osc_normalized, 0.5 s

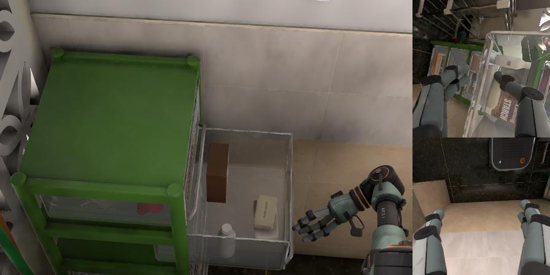R 314 -327 409, 0 0 -100, 0 100 0, 126, tips 0 -75 146, 12 74 147, -12 74 147. L 423 343 26, -36 81 -46, -18 42 89, 41, tips 0 31 145, 12 -28 147, -12 -28 147. Camera -358 495 1476, 58 6 -81, 9 -100 -1

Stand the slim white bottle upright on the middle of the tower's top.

[-0.002, 0.001, 0.006, 0.000, 0.000, 0.000, -1.00, 0.000, 0.000, 0.000, 0.000, 0.000, 0.000, 0.000, 0.000, 0.000, -0.001, -0.028, 0.033, -0.006, -0.007, 0.007, 0.24, 0.000, 0.000, 0.000, 0.000, 0.000, 0.000, 0.000, 0.000, 0.000]
